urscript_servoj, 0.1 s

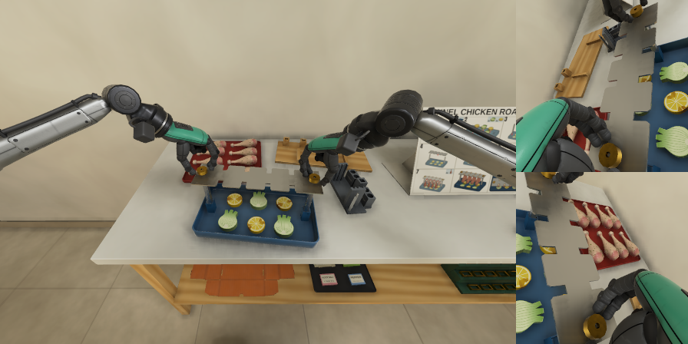R joints 72 59 -59 117 74 -70 15, 487 -146 183, -1 -1 -100, 78 63 -1, 33, tips 14 23 124, 24 71 125, 6 71 125, -9 40 61, -21 39 55. L joints 83 57 -70 102 96 -65 -18, 519 153 186, 0 0 -100, -51 86 0, 33, tips 16 -23 124, 24 -71 125, 6 -71 125, -9 -40 61, -21 -39 56. Torso joints 258. Base. Head 0 34. Camera 136 0 500, 76 0 -65, 0 -100 0
servoj([1.2583, 1.0328, -1.0220, 2.0401, 1.2933, -1.2155, 0.2627]) # right
rq_move(167) # right
set_thumb([0.014, 0.023, 0.124]) # right
set_index([0.024, 0.071, 0.125]) # right
set_middle([0.006, 0.071, 0.125]) # right
set_ring([-0.009, 0.040, 0.061]) # right
set_little([-0.021, 0.039, 0.055]) # right
servoj([1.4508, 0.9903, -1.2210, 1.7720, 1.6677, -1.1266, -0.3132]) # left
rq_move(168) # left
set_thumb([0.016, -0.023, 0.124]) # left
set_index([0.024, -0.071, 0.125]) # left
set_middle([0.006, -0.071, 0.125]) # left
set_ring([-0.009, -0.040, 0.061]) # left
set_little([-0.021, -0.039, 0.056]) # left
set_torso([0.258])
set_base([0.000, 0.000, 0.0000])
set_head([0.0017, 0.6013])

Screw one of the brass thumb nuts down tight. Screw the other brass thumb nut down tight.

servoj([1.2717, 0.9888, -1.0107, 1.8584, 1.6450, -1.2335, -0.3773]) # right
rq_move(168) # right
set_thumb([0.015, 0.024, 0.124]) # right
set_index([0.024, 0.070, 0.125]) # right
set_middle([0.006, 0.070, 0.125]) # right
set_ring([-0.010, 0.039, 0.065]) # right
set_little([-0.021, 0.039, 0.058]) # right
servoj([1.4942, 1.0341, -1.2849, 1.9517, 1.3092, -1.1073, 0.3647]) # left
set_thumb([0.015, -0.025, 0.124]) # left
set_index([0.024, -0.070, 0.125]) # left
set_middle([0.006, -0.070, 0.125]) # left
set_ring([-0.010, -0.040, 0.064]) # left
set_little([-0.021, -0.039, 0.059]) # left
set_torso([0.257])
set_base([0.000, 0.000, -0.0001])
set_head([-0.0006, 0.6006])
